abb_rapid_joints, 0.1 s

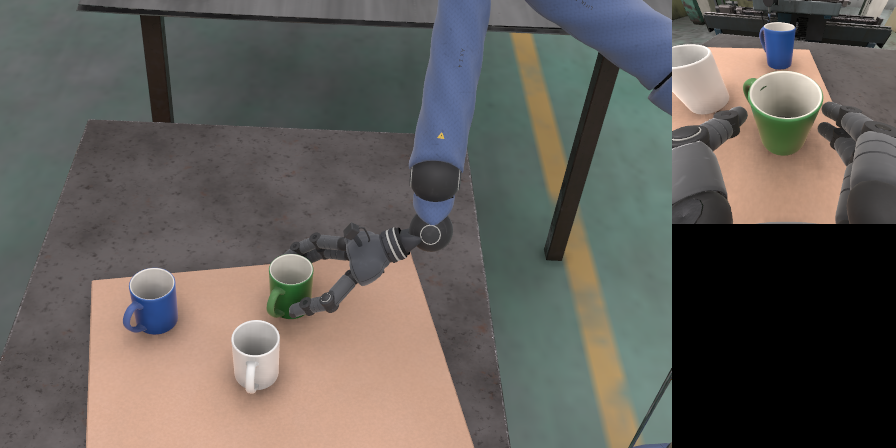R joints -27 117 -15 126 -11 -62 -122, 666 -702 68, 71 -54 -46, -62 -79 -2, 98, tips 0 -61 176, 15 59 178, -15 59 178. Torso joints 691. Camera 1441 129 1271, -53 -51 -68, -72 69 4
MoveAbsJ [-26.8,117.2,-15.3,126.3,-11.4,-62.5,-121.7], vmax, fine, tool0;
g_MoveTo 97.5;
Set_thumb [0.0,-60.6,176.5];
Set_index [15.2,59.4,178.1];
Set_middle [-15.2,59.4,178.4];
Set_torso [690.7];

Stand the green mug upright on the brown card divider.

MoveAbsJ [-25.3,117.4,-15.8,127.0,-13.4,-61.8,-120.1], vmax, fine, tool0;
g_MoveTo 115.1;
Set_thumb [0.0,-70.2,176.3];
Set_index [15.2,68.0,177.7];
Set_middle [-15.2,68.1,178.0];
